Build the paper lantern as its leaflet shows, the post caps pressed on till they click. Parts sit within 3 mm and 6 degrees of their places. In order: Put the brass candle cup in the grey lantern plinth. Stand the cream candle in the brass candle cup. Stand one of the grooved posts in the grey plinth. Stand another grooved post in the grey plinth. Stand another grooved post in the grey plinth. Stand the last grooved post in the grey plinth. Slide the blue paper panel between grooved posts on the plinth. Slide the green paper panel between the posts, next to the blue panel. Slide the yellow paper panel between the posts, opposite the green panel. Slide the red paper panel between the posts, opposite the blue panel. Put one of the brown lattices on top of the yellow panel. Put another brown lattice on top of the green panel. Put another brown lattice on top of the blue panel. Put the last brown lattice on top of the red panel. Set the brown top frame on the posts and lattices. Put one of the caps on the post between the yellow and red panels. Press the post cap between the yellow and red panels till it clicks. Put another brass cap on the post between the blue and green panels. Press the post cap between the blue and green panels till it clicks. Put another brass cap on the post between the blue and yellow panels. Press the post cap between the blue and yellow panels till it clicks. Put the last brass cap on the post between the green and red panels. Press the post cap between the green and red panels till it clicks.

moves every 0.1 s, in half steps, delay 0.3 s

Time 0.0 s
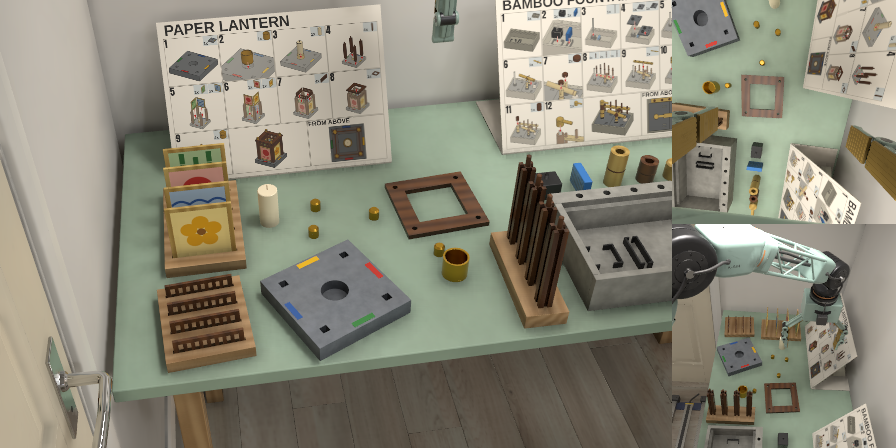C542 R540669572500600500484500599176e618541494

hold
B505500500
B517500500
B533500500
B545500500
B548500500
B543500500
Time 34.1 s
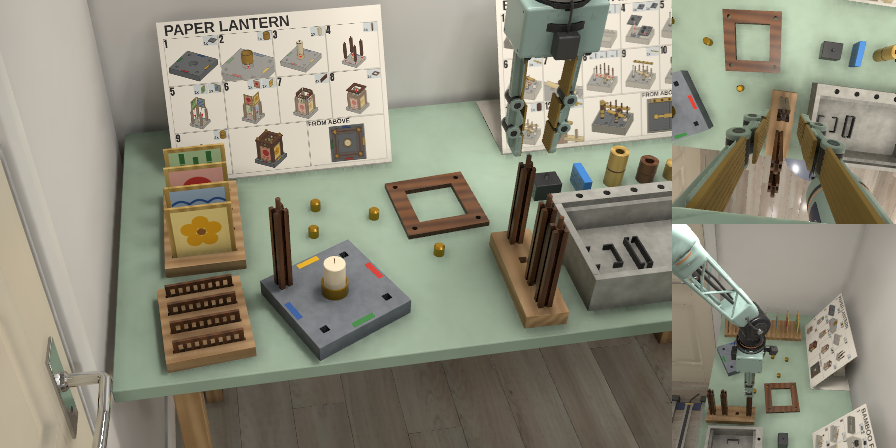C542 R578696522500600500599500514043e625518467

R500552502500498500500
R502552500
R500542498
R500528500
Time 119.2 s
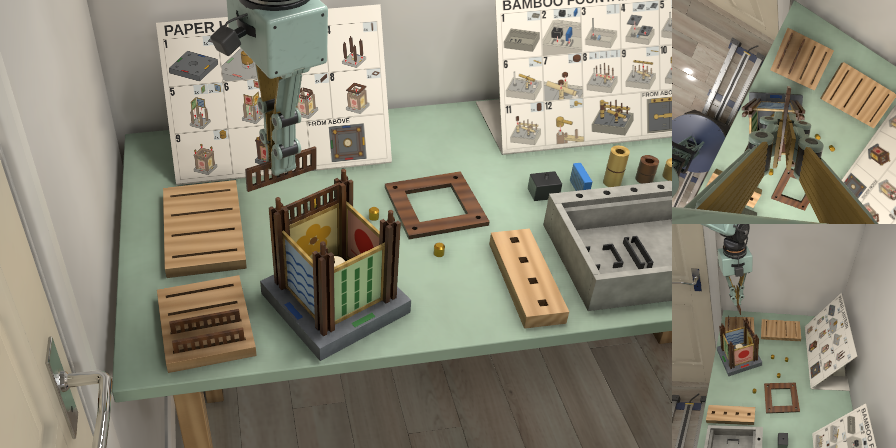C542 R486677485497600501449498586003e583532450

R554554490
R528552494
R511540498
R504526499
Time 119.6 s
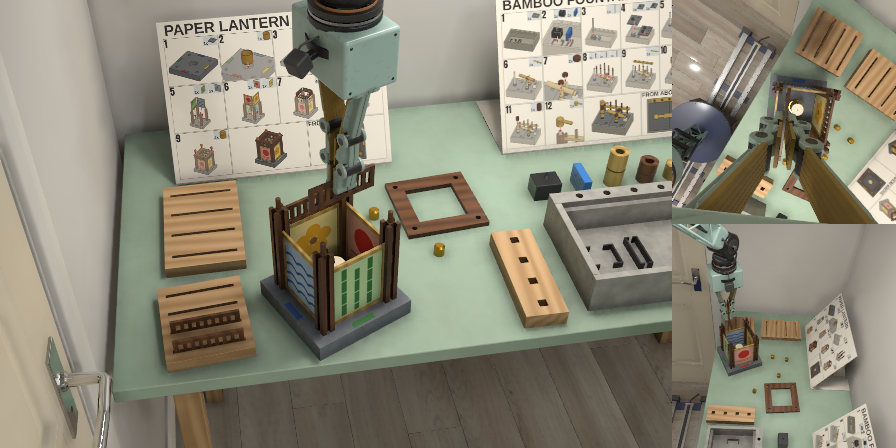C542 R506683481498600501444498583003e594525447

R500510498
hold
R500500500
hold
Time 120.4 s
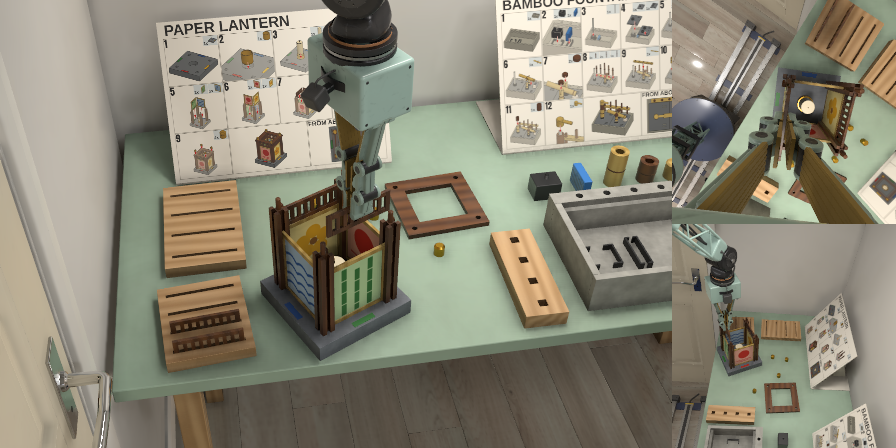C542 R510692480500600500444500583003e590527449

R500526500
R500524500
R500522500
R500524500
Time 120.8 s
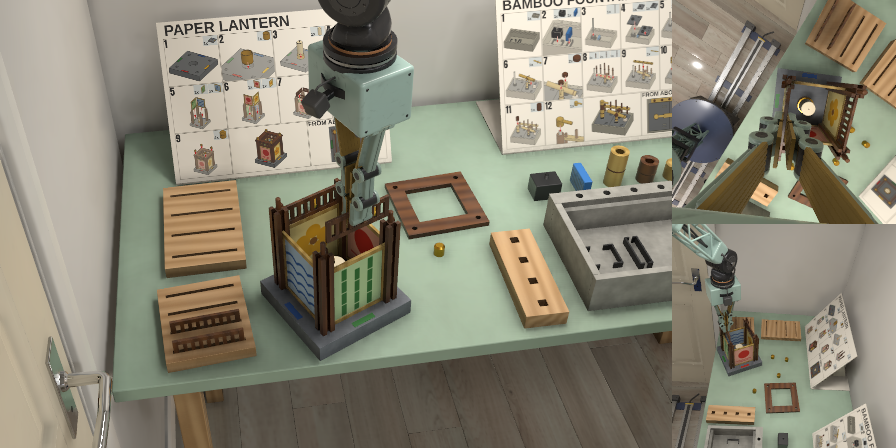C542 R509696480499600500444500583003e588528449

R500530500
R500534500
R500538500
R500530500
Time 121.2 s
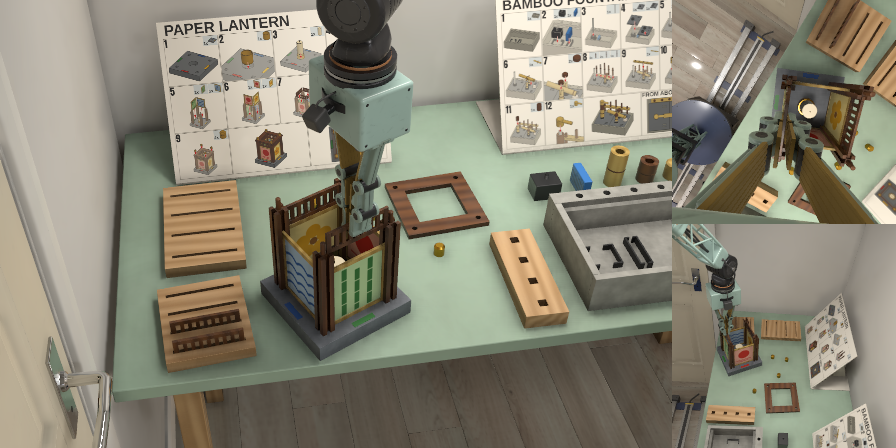C542 R509700480499600500444500583003e585530451

R500518500
hold
R502502500
hold
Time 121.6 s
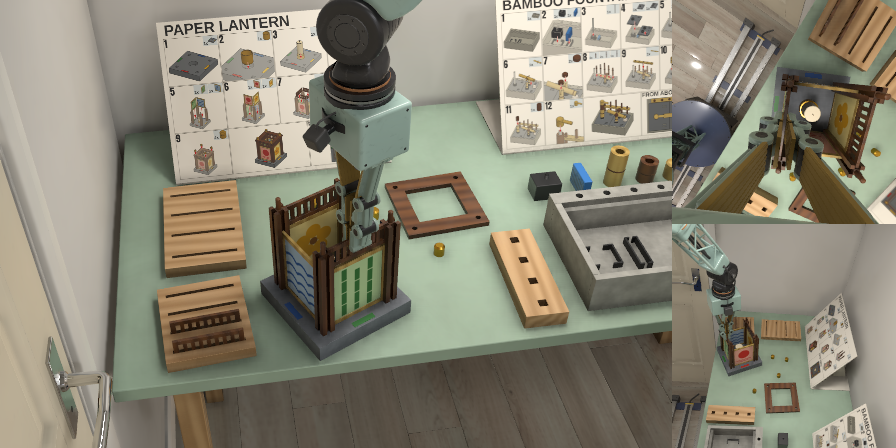C542 R509708480499600500444500583003e581533452

hold
R500502500500500500511
hold
hold
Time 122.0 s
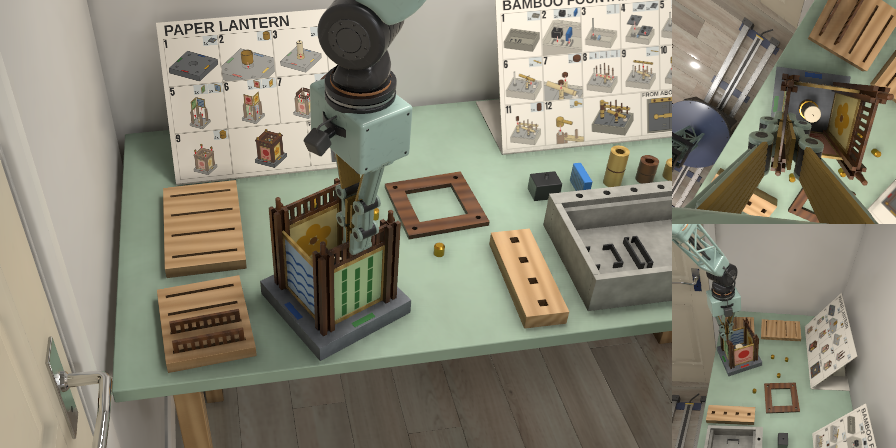C542 R509709480499600500444499583003e581534452

hold
hold
hold
R500488500
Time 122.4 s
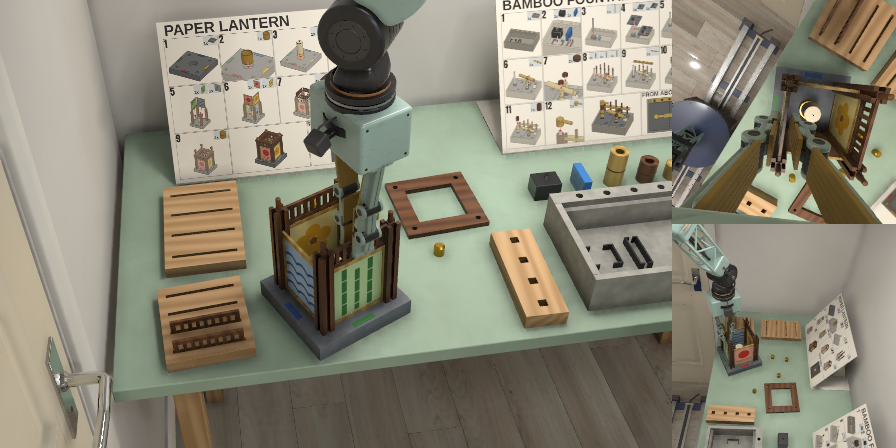C542 R509709480499600500444499583017e580534452

R498476500
R495456497
R484444496500502500500
R461440489500506500500
R434450483500510500500
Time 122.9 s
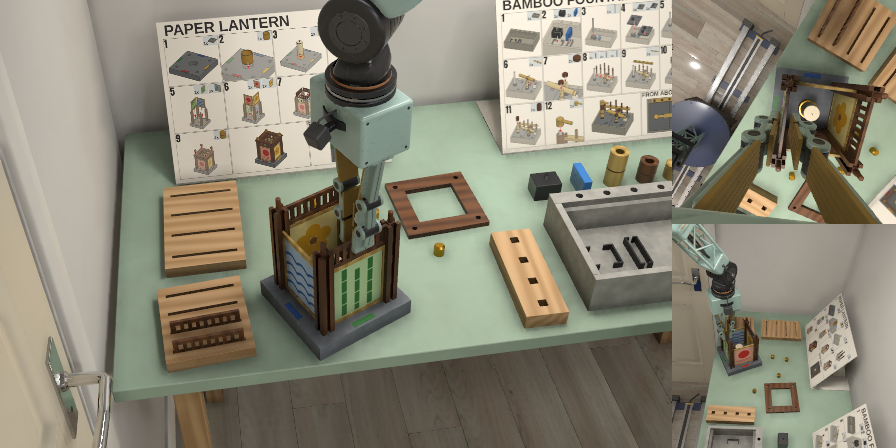C542 R509707480499600500444499583017e582533452

R409472477498512498500
R399486475498512498503
R395506474500514500500
R397518473500516502504
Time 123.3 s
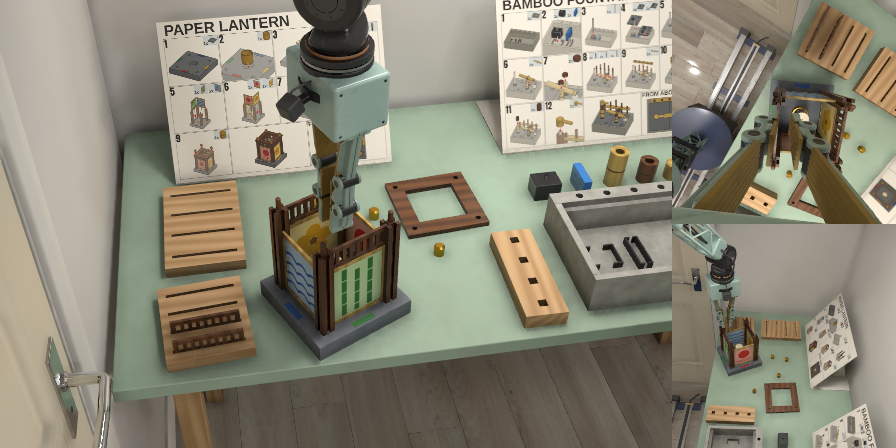C542 R502695478498600500447499585017e585530448

R401534474500516502500
R405546476500516502500
R413560476499516504500
R420572480499516504500
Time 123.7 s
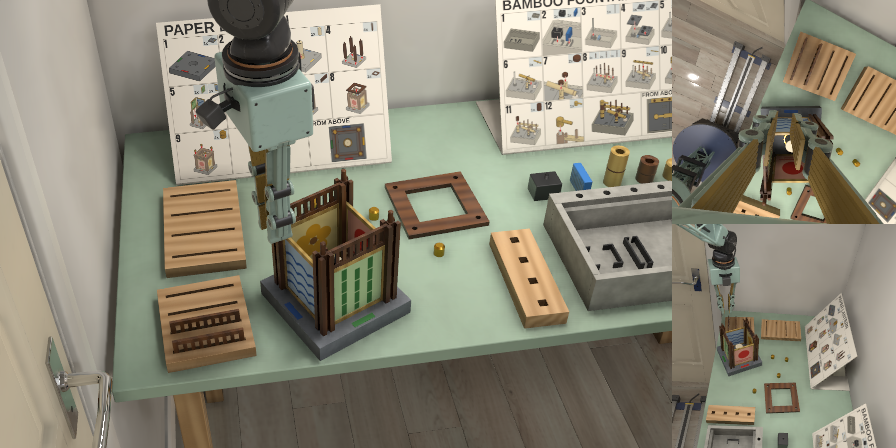C542 R478695472501600500458500591021e571539446

R434584483501514504500
R446594486501514506500
R461594489501512506500
R475590494501508506500
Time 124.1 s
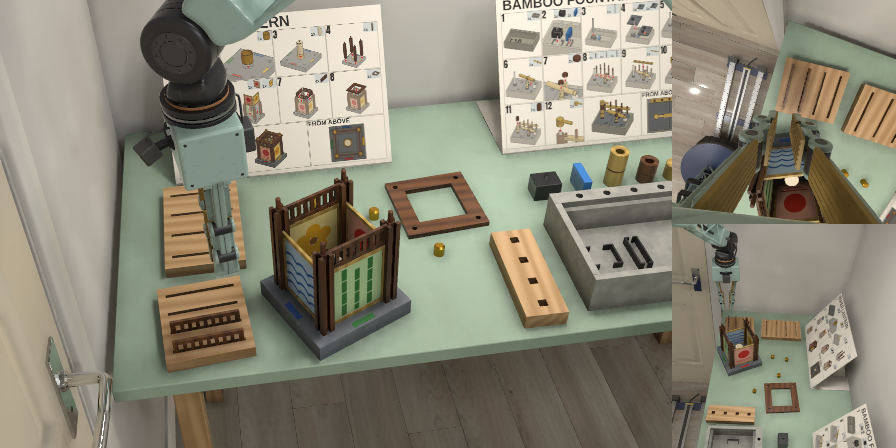C542 R461708467502600500468501595021e554553446

R487576495
R497562497499502504500
R500542500
R500526502
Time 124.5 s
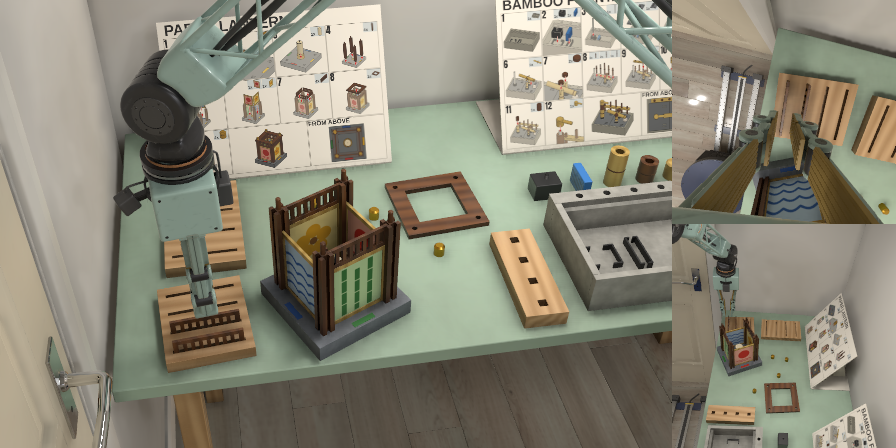C542 R454724466502600500475500597021e542566446

R500510500
hold
hold
hold
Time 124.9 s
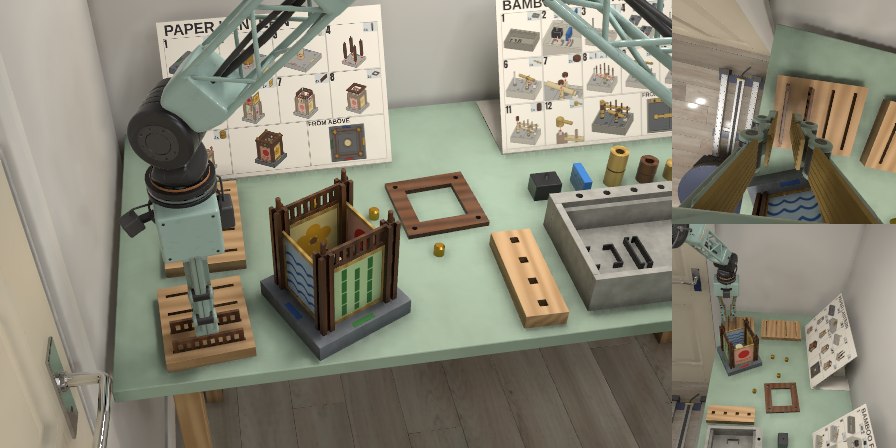C542 R453734465501600500476500597021e538571447

R500512500
R500524500
R500538500
R500542500
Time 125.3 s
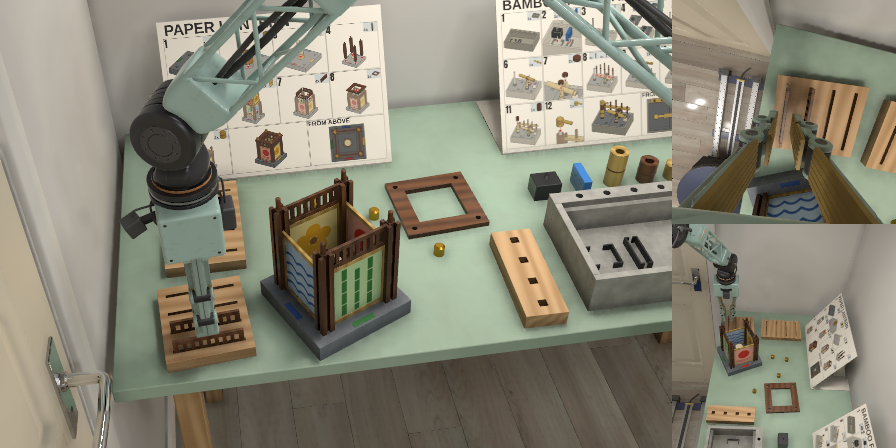C542 R453735465500600500476500597021e538571447

R500534500
R500520500
R500508500
hold
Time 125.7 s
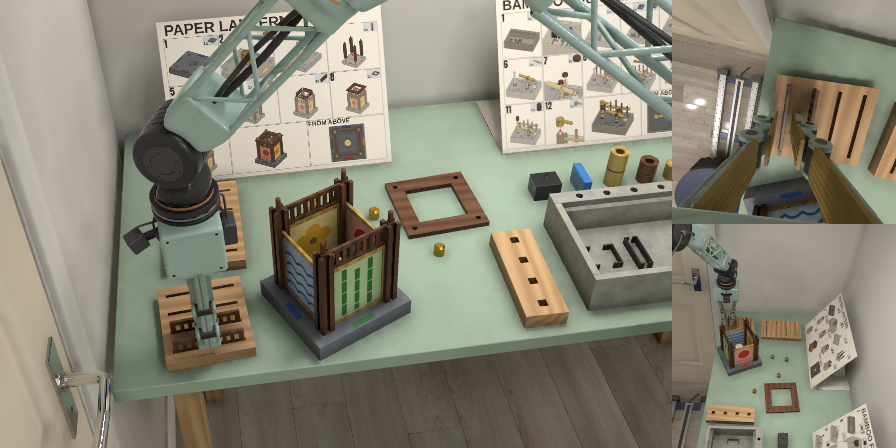C542 R453743465501600500476500597021e535575448

hold
R500500500500500500479
R500500500
hold
hold
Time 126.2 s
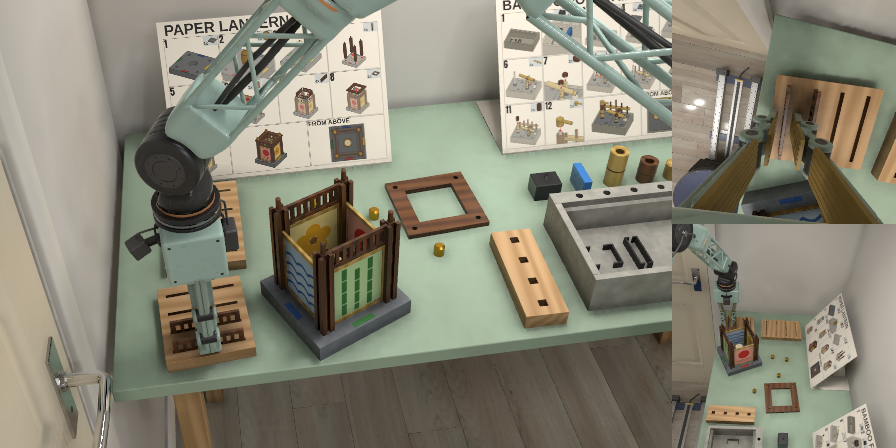C542 R453744465500600500476500597021e534576448

hold
hold
hold
hold
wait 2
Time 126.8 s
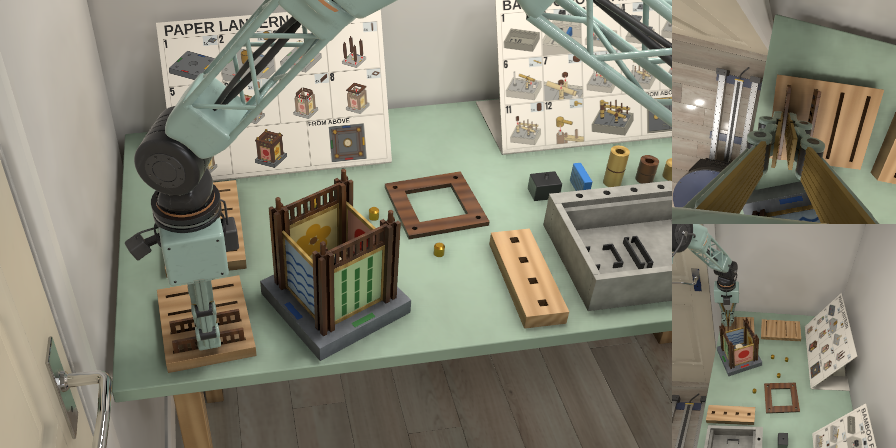C542 R453744465500600500476500597004e534576448

R500490500
R500476500
R502456500500504500500
R503440503500512500500
R513422507500526500500
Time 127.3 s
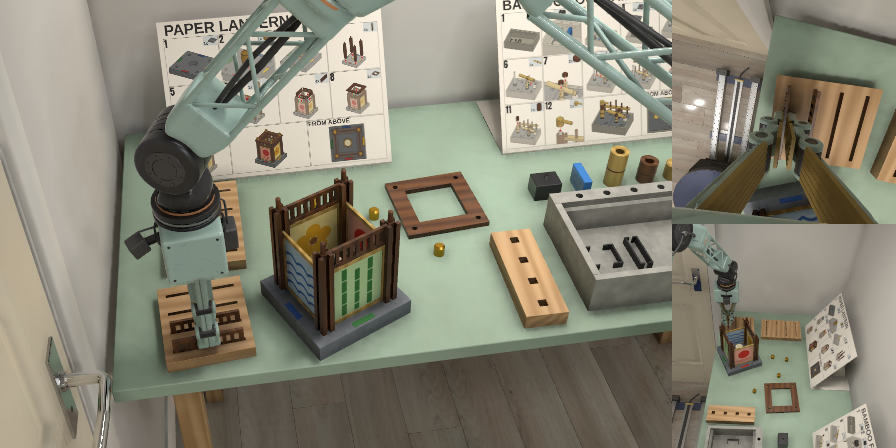C542 R453744465500600500476500597003e535576448

R524410512500540498500
R535404518498554498500
R544406522498562498500
R549412528498564498500
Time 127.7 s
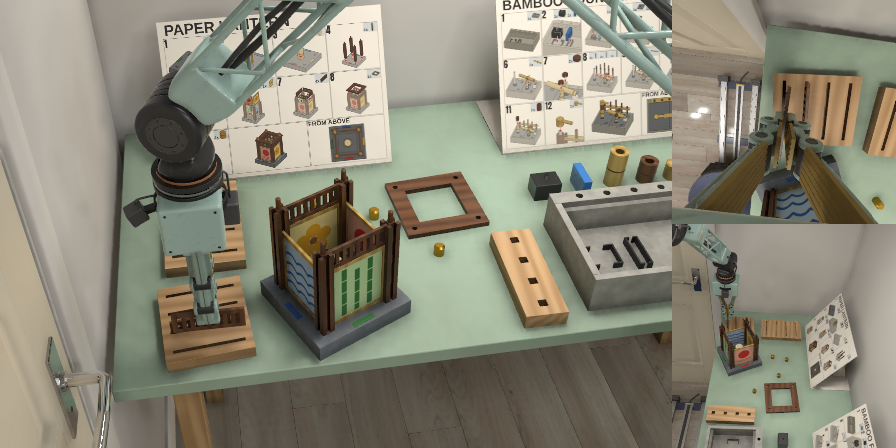C542 R455729466499600500489500599003e541568447

R553418528499564496500
R558422532499566496500
R564424533499564496500
R568428536499558496500
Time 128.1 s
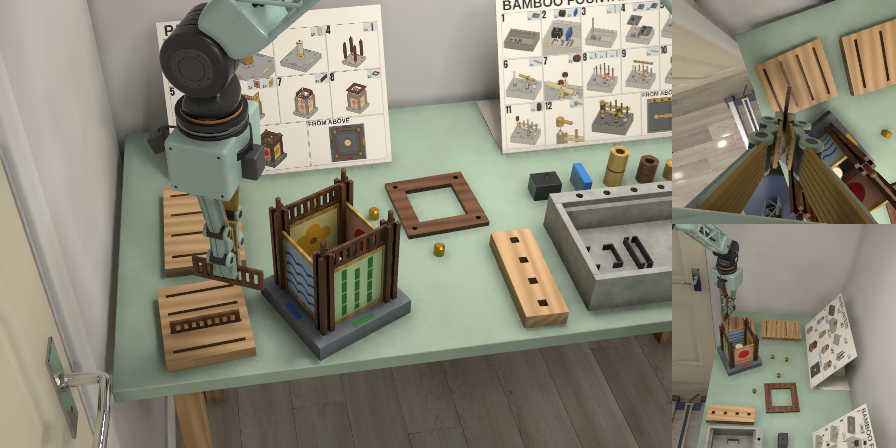C542 R464710471498600500534501594003e554553448

R568436536499550496500
R562452533499538494500
R553468528501526496500
R536494521501514496500
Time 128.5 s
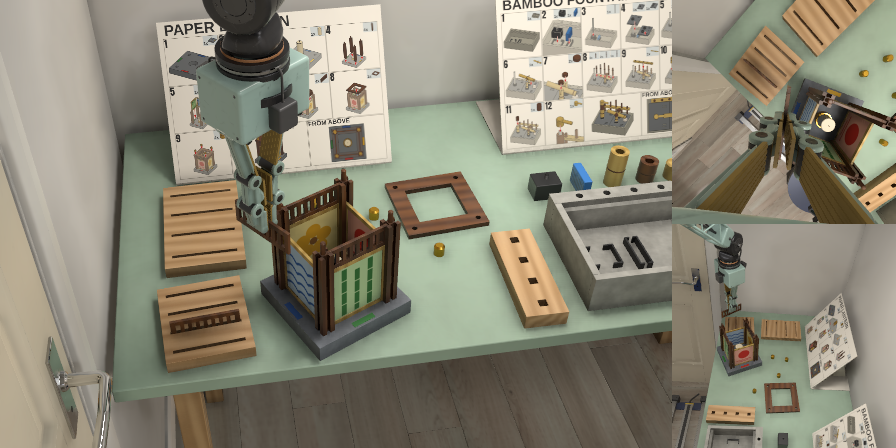C542 R476696477498600500568502573003e569541449

R526512512
R511522507
R504520501
hold
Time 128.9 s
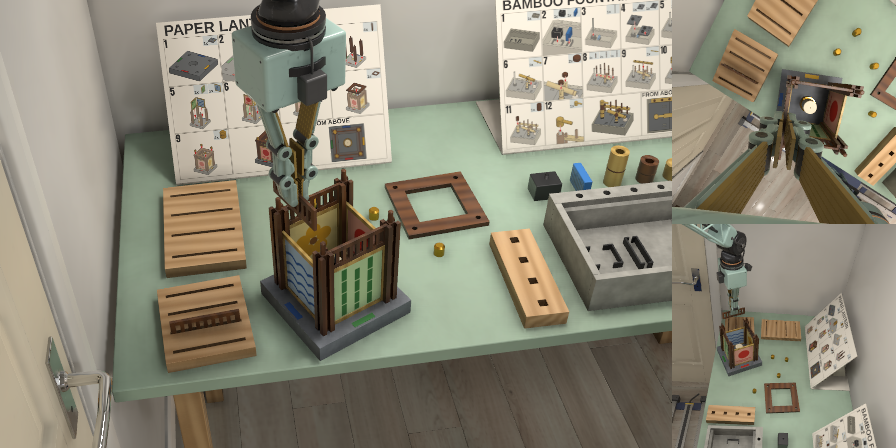C542 R488689483499600500582501557003e578535451

hold
R500500500
hold
hold
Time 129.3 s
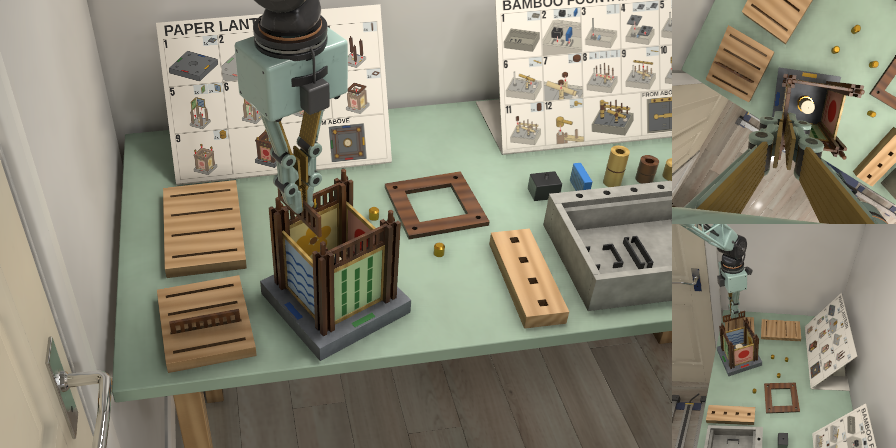C542 R489692484500600500582500557003e577536452

hold
R500510500
R500520500
R500526500
R500526500
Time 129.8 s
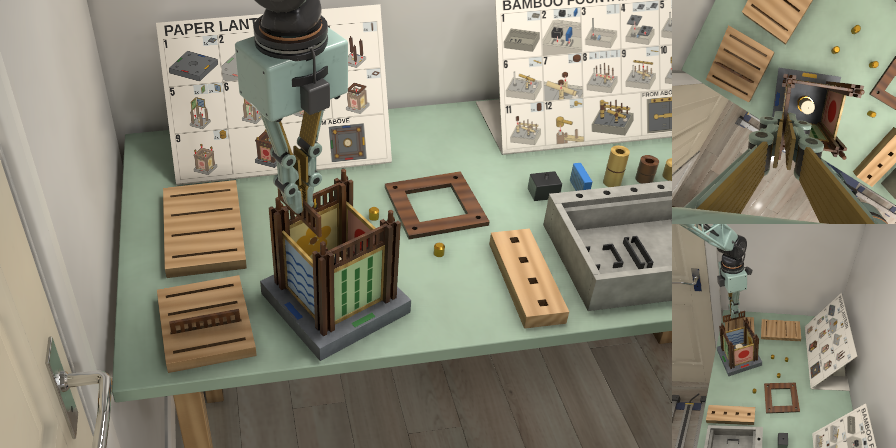C542 R489692484500600500582500557003e577536452

R500524500
R500522502
R500524500
R500528500
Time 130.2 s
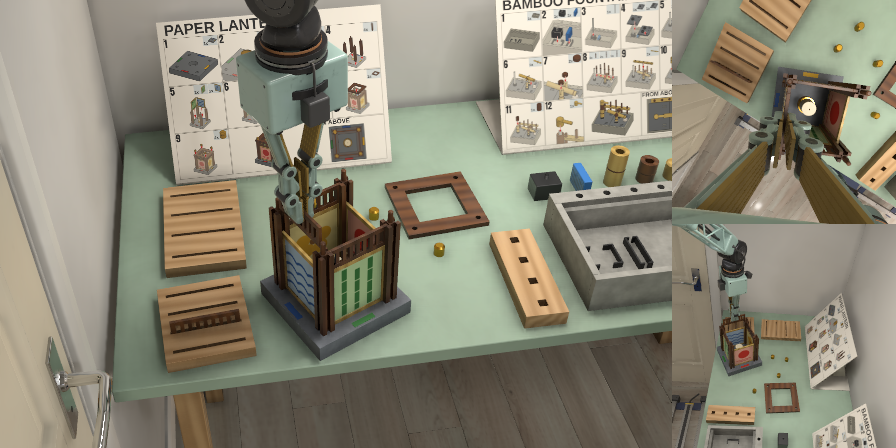C542 R489698484500600500582500557003e574538453

R500536500
R500538500
R500530500
R500518500
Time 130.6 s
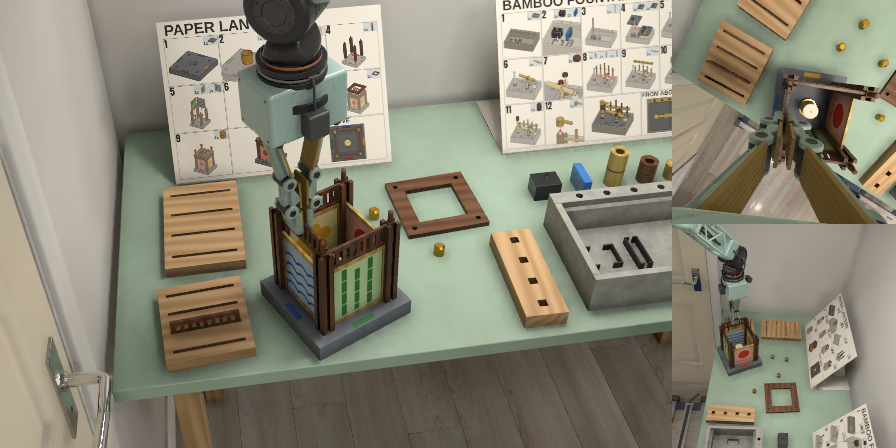C542 R489703484500600500582500557003e572540454

hold
hold
hold
R500502500500500500511
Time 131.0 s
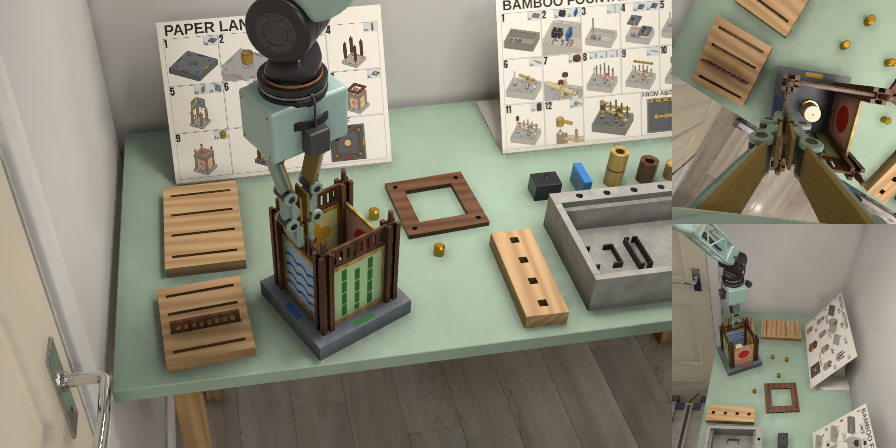C542 R489709484500600500582500557003e569542455

hold
hold
hold
hold
hold
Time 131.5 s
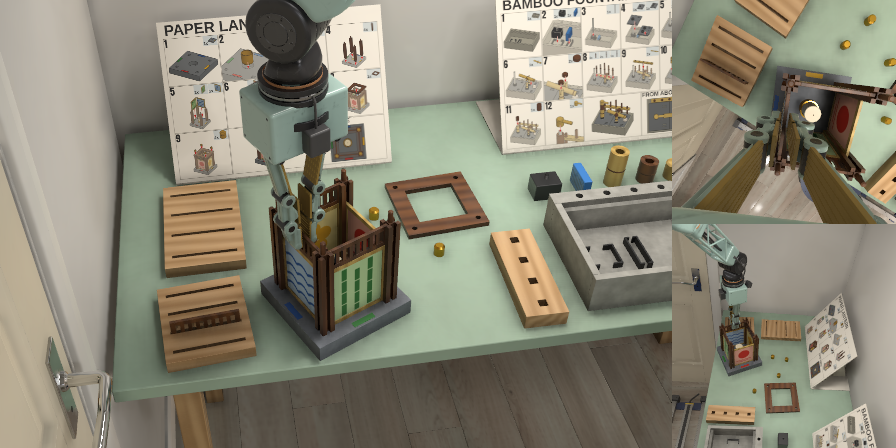C542 R489709484500600500582500557016e569543455

R500488500
R500474500
R494462499500496500500
R482460496500488500500
R457472490500474500500
R434492483500460498503
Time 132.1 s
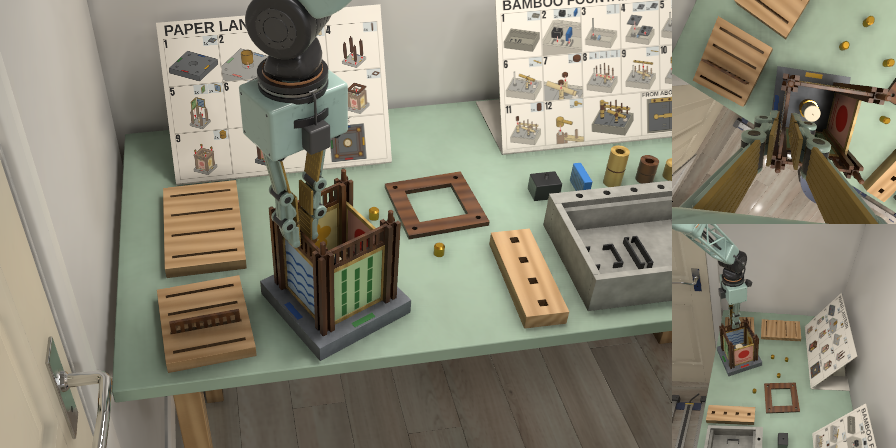C542 R489706484500600500582500557017e570541454

R416516481500446498500
R414532481500438500503
R420542482500432502500
R426550483500432502500
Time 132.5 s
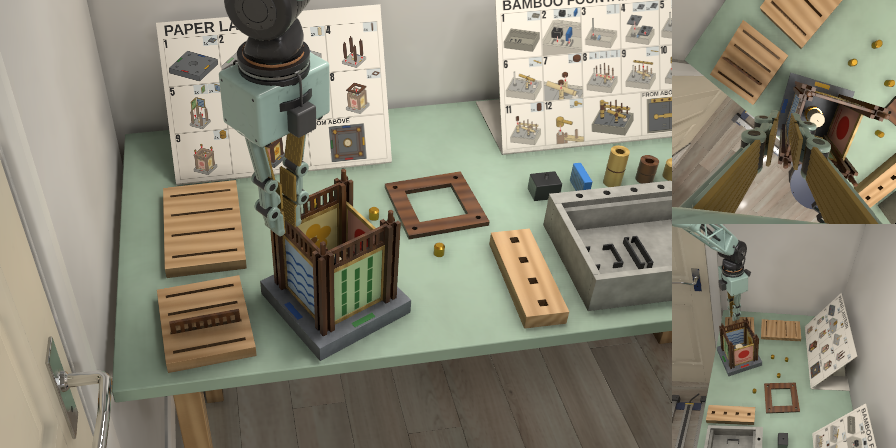C542 R481700482500600500570500571018e568542452

R432560485499432504500
R438568486499432504500
R447578488501438504500
R457586490501446504500
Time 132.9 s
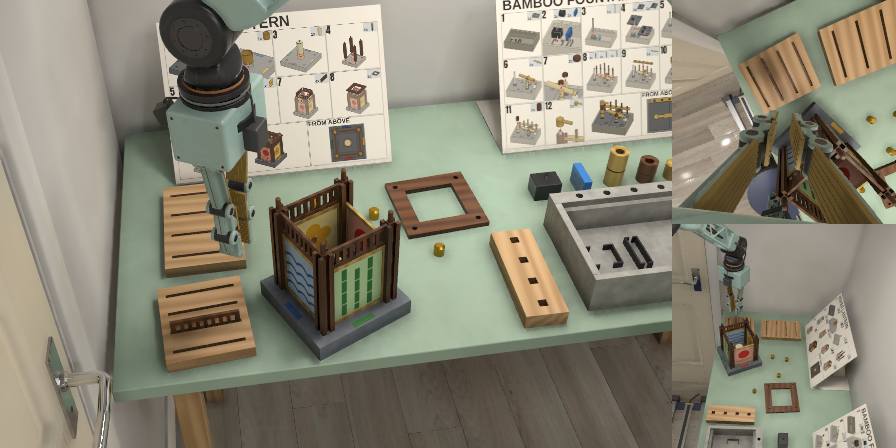C542 R464708478502600500530500595020e554554452

R473580494501464504500
R488566497499480504500
R496544499
R500528500
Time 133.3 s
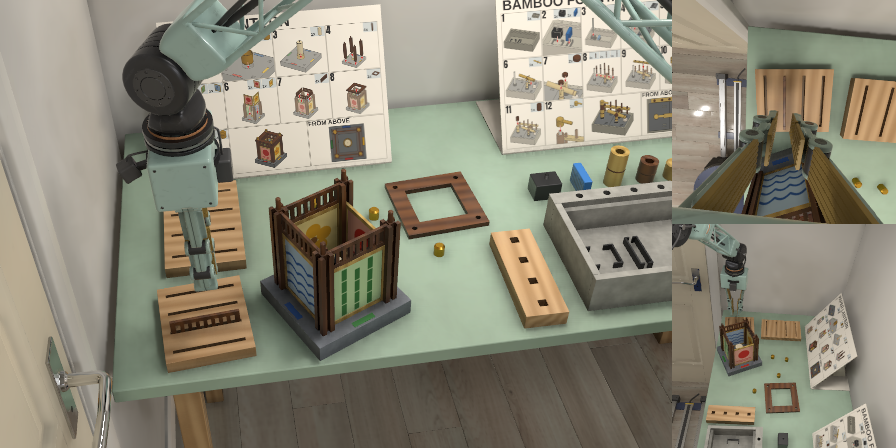C542 R452724475502600500485500599020e542568452

R500512500501500504500
hold
hold
R500500500
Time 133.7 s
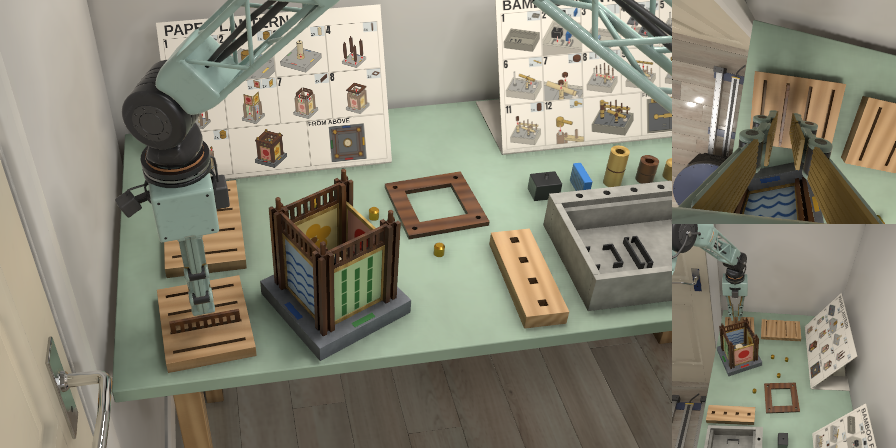C542 R451734475501600500476500597020e537574453

R500502500
R500512500
R498526500
R498538500
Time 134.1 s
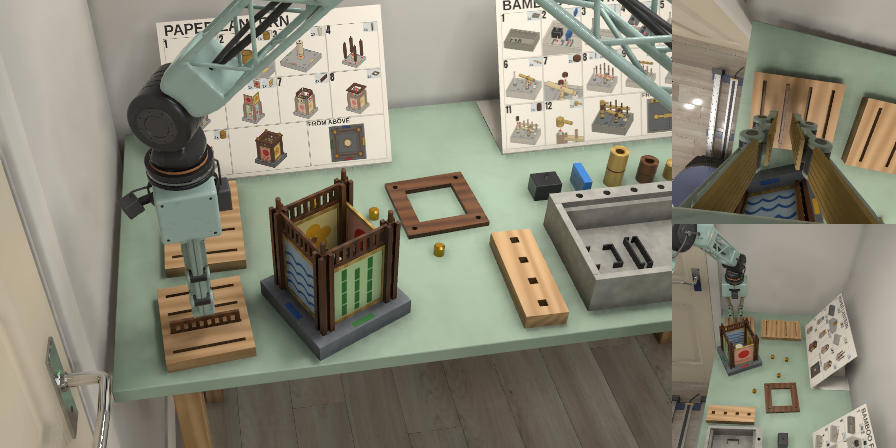C542 R451734475500600500476500597020e538573452

R500542500
R502534500
R500522500
hold
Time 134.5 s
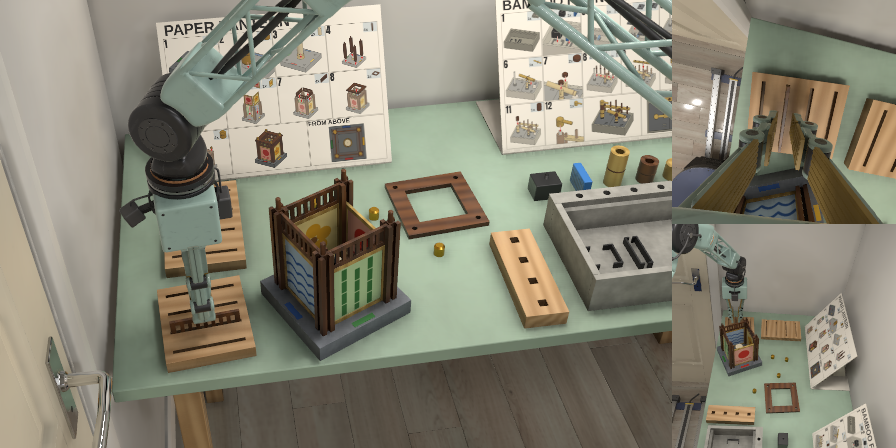C542 R450738475500600500476500597020e536576453

R500502500
hold
R500500500500500500479
hold
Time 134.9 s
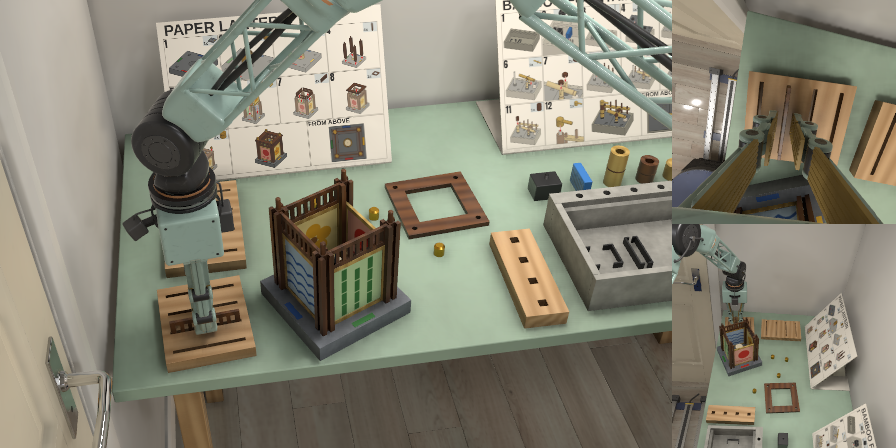C542 R450744475500600500476500597020e534579453

hold
hold
hold
hold
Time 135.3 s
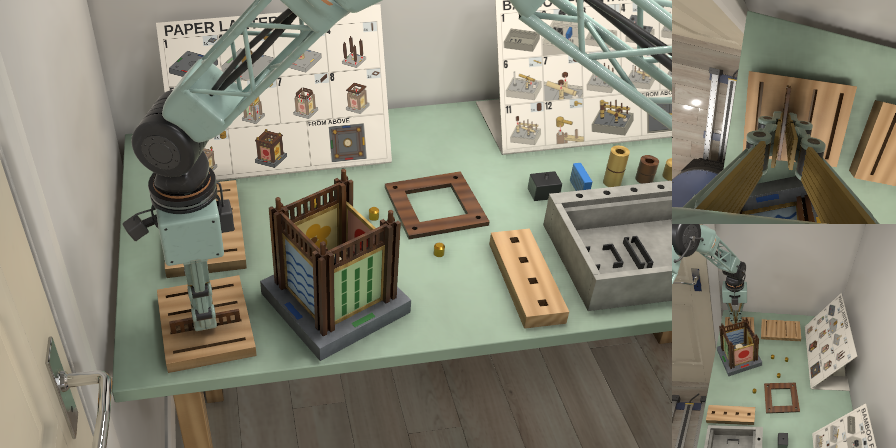C542 R450744475500600500476500597007e534579453

R500488500
R500474500
R502454500500504500500
R502438500500508500500
R509418504498518498500
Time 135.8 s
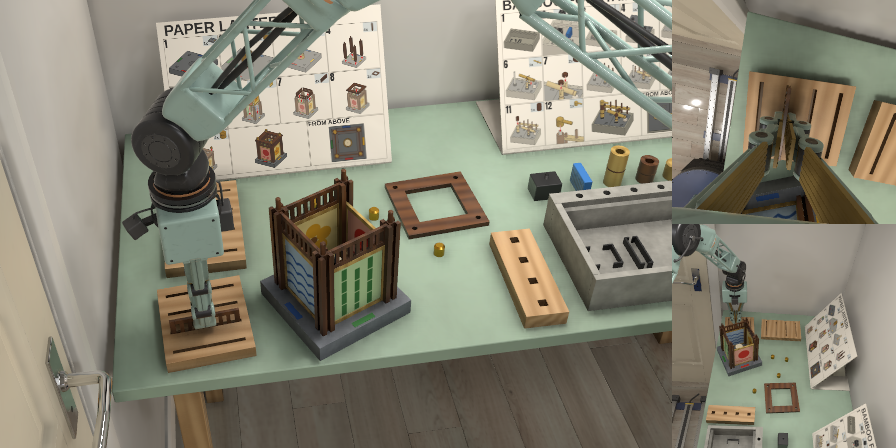C542 R450743475500600500476500597003e534578453

R517402508498526498500
R528396512498534498500
R538398515498538498500
R549404519498542498500
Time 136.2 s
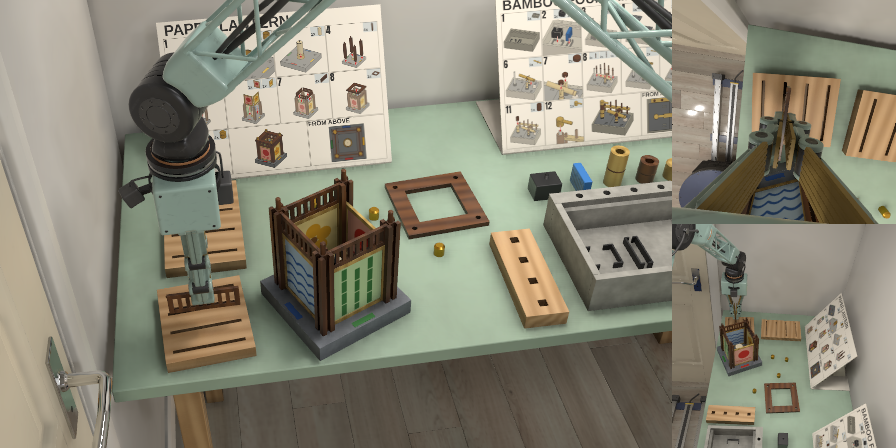C542 R452728476499600500485499599003e540570452

R558408525498546498500
R567416530499548496500
R575424531499548496500
R580432535499548496500
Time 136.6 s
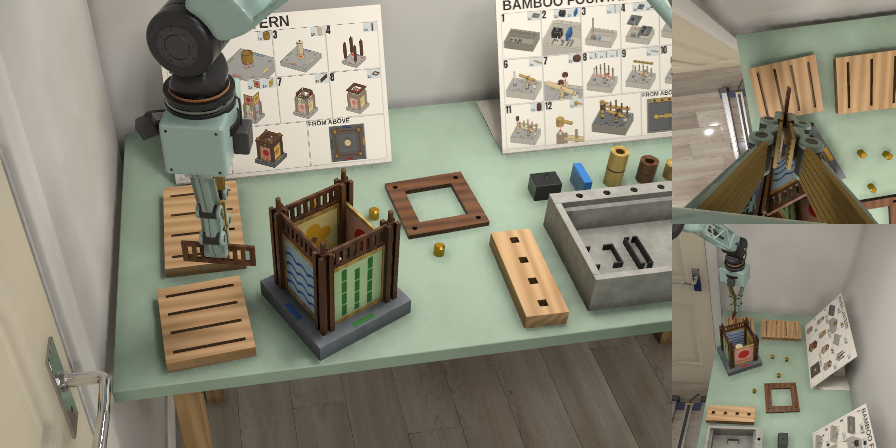C542 R460707479498600500514500599003e552556452

R588440536499548496500
R592450539499548496500
R596458540499546494500
R599468543499542494500
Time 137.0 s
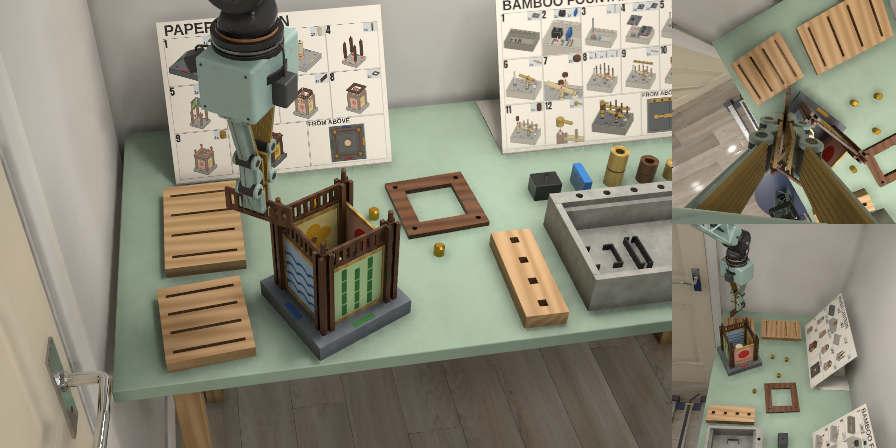C542 R474693485498600500544501590003e568542453

R601482543501536494500
R597500540501530496500
R586516536501524496500
R562534526501514496500
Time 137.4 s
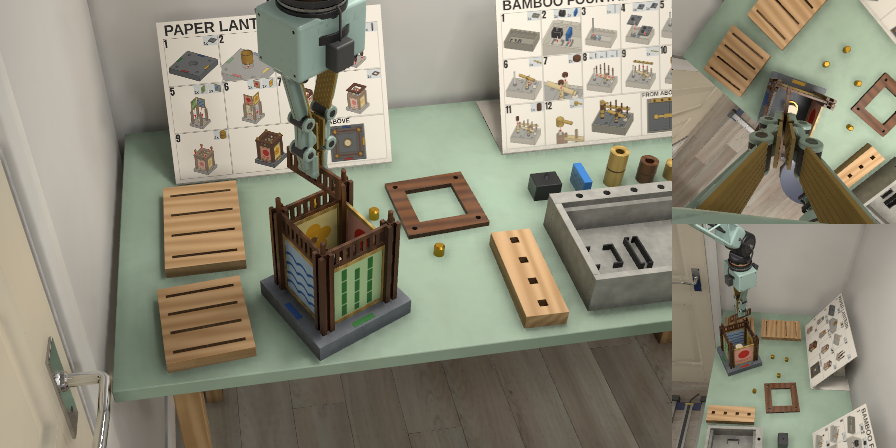C542 R497683494498600500573502568003e584532454

R535544516501506494500
R515540507
R503526503
R500512500
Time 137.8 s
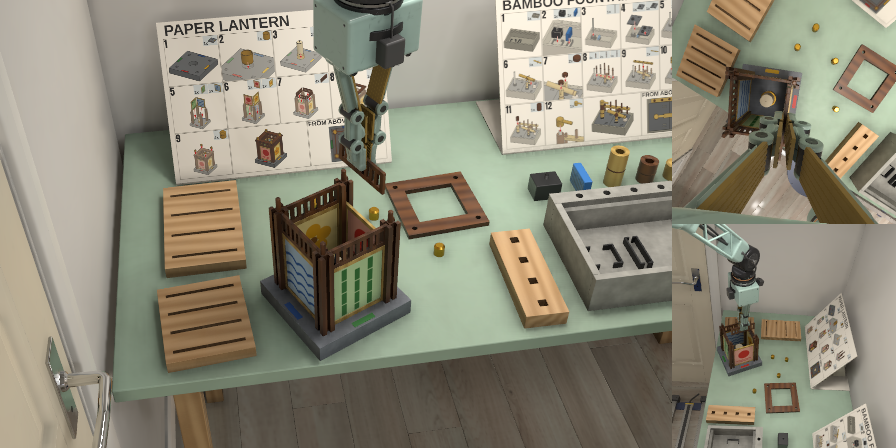C542 R511686500498600500582502557003e594527457

hold
hold
hold
R502510500
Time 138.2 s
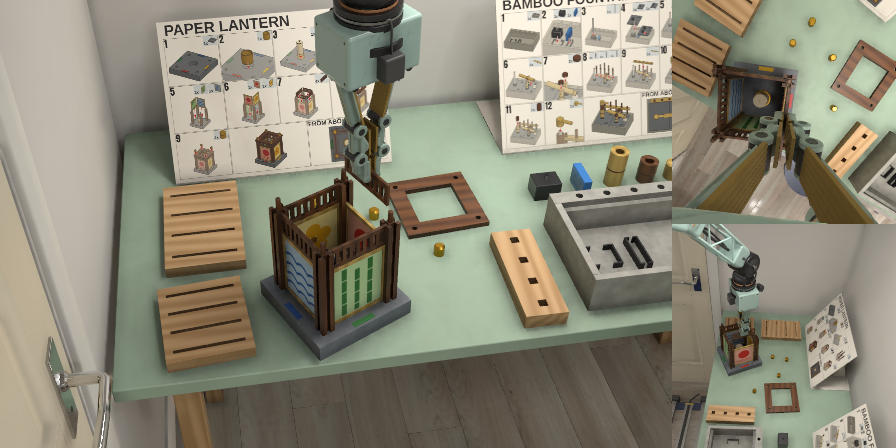C542 R513692501500600500582499557003e591529459

R502520502
R500526502
R500526502
R500524500
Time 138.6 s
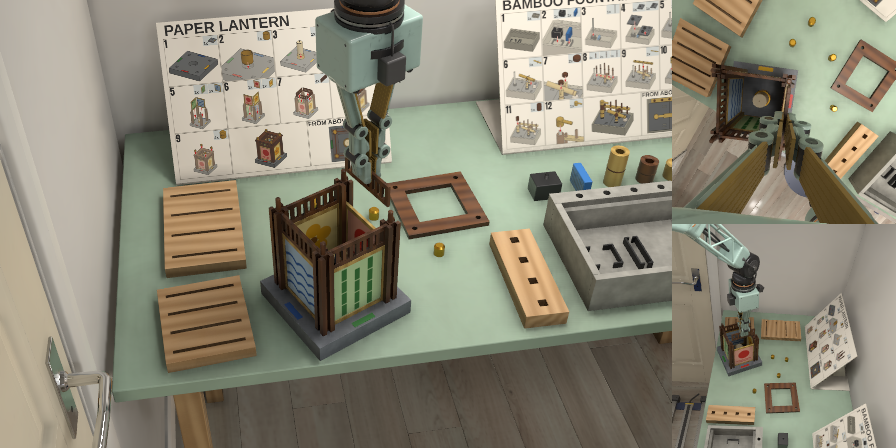C542 R513693501500600500582500557003e591530459

R500522500
R500524500500500502500
R498528500
R500536500
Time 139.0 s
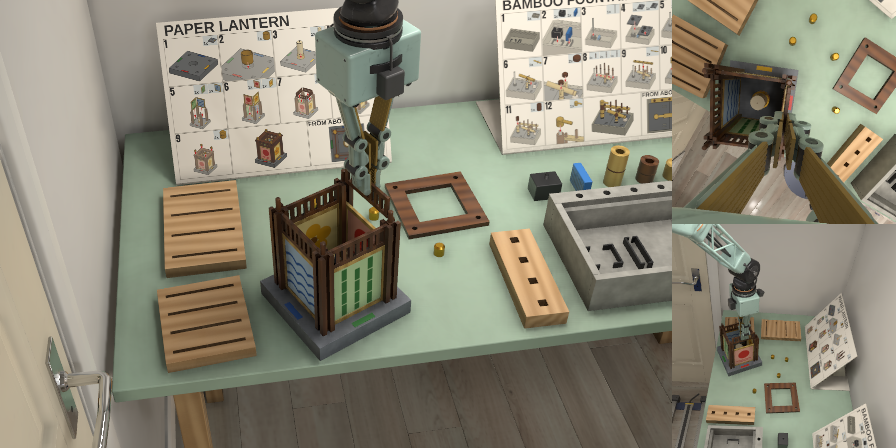C542 R513699501501600500582499557003e588532461

R500538500
R500530500
R500516500
R500506500
